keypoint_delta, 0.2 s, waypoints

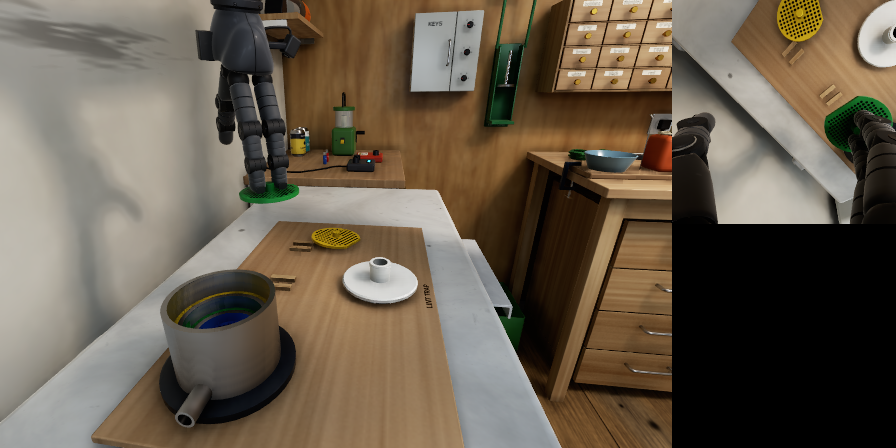R -136 84 498, -11 98 17, 53 20 -82, 152, tips 0 -92 177, 15 91 178, -15 91 178. Camera 287, -1 37 93, 100 1 0

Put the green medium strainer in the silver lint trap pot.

R485486481454500460525500521t500500500i500500500m500500500
